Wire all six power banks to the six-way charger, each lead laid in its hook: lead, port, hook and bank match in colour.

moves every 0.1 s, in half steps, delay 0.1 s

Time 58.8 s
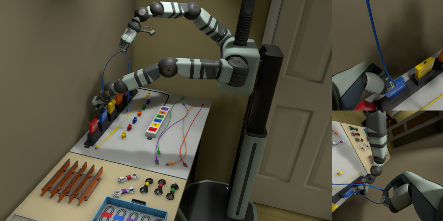C527 R463628649467594509473500404000t515534591i516544591m505538553r492536547e545584705 L440700641521589542596491472000t513468604i514455605m506464556r491466550e517625604

L508510501499504497500m500499498r500499498
L509514500498504495500
hold
Lm500499499r500499499
L509512500
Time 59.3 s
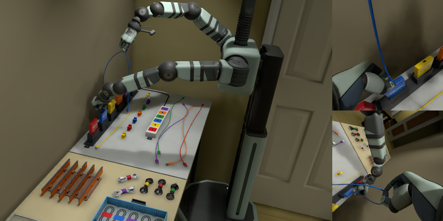C527 R463628649467594509473500404000t515534591i516544591m505538553r492536547e545584705 L440700641523588540595489470000t513467604i514455605m506463554r491465548e517630603

hold
hold
L511514500
L512518499
L512518499
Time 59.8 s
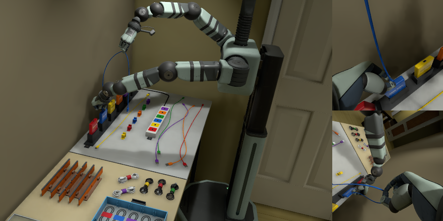C527 R463628649467594509473500404000t515534591i516544591m505538553r492536547e545584705 L440701641523588540595489470000t513467604i514455605m506462553r491464547e517630603

hold
L508508501
L505500502
L504498502
hold
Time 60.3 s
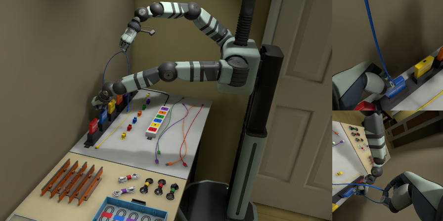C527 R463629649467594509473500404000t515534591i516544591m505538553r492536547e545584705 L440700641524588540595488470000t513467604i514455605m506462553r491464547e517630603

hold
hold
L506498501
hold
hold
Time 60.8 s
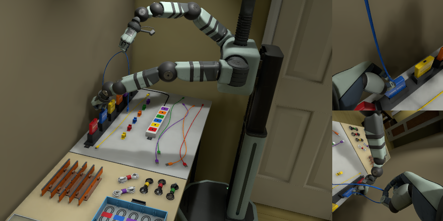C527 R463628649467594509473500404000t515534591i516544591m505538553r492536547e545584705 L440700641524588540595488470000t513467604i514455605m506462553r491464547e517630603

L508496501t501489496i502510496
Lt500499500i500501500
L508496501t500501500i500499500
Lt500501500
L507492499i500500499
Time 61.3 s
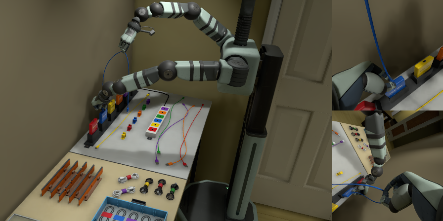C527 R463628649467594509473500404000t515534591i516544591m505538553r492536547e545584705 L440700641524588540595488470000t513469605i514453606m506462553r491464547e517629603

L504486495t500501500i500499500
L501474487t500505499i499496499m500500501
L504468482t500508499i499491499m500499503r500501504
L521474483501500503500t500508500i499491500m500501505r500502505
L541482488499500506500m500503505r500502506
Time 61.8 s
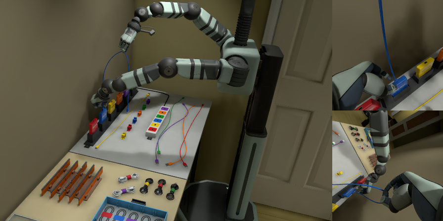C527 R463628649467594509473500404000t515534591i516544591m505538553r492536547e545584705 L440695638524588540595488470008t513475604i513447605m506461555r491465549e517625602

L558490493499498508500m500502504r500501504e509424528
L569496493499498508500m500500504r500500503e513432530
L573500493499498508500
L574502491499498508500
L569502492499498508500m499500501r500500501
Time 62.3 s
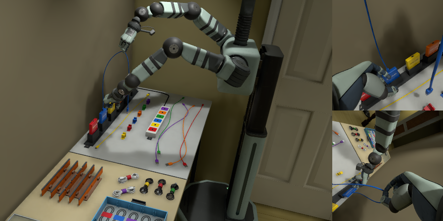C527 R463628649467594509473500404000t515534591i516544591m505538553r492536547e545584705 L456694635516590540596496472013t512479605i513442605m506463561r491466555e520604608

L562502495499498508500
L541502496m500500501
L520500500
L508498501500500500500
hold
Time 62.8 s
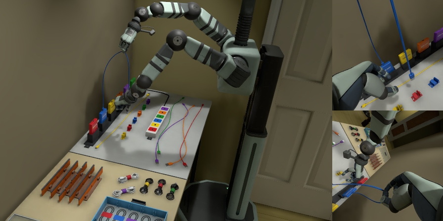C527 R463628649467594509473500404000t515534591i516544591m505538553r492536547e545584705 L467695633511591539596500473013t512479605i513442605m505463562r491466556e523597610

hold
hold
hold
hold
L502500501
hold
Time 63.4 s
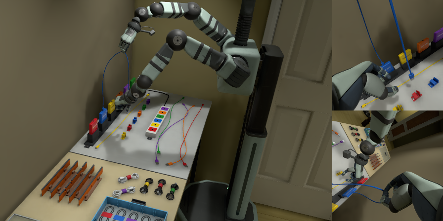C527 R463628649467594509473500404000t515534591i516544591m505538553r492536547e545584705 L467695633511591539596500473013t512479605i513442605m506463562r491466556e523596610

hold
hold
L504508520499504502500
L510518537501508503500
L512520542501508503500
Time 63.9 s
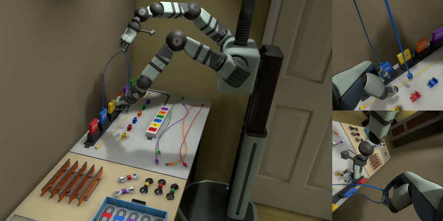C527 R463628649467594509473500404000t515534591i516544591m505538553r492536547e545584705 L467697636511591539596501471013t512479605i513442605m506463562r491466556e523597611

L511518540501506503500
L509514533500504500500
L511510525500502500500
L511508520
L510508517
